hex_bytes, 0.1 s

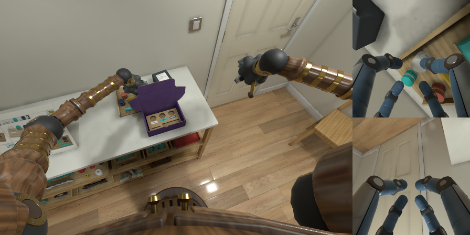R 351 562 600, 12 77 63, -59 -45 66, 30, tips 0 -25 179, 24 0 179, 0 24 179, -24 0 179. L -272 833 740, 0 88 47, 38 44 -82, 54, tips 0 37 179, 37 0 178, 0 -36 179, -37 0 178. Base. Camera 919, 0 86 52, 100 0 0

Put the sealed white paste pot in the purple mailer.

800800800800800800D938008008008008008008008008008008008007FA80B81C800800800B8C800800800800800800800800800800800800800800800
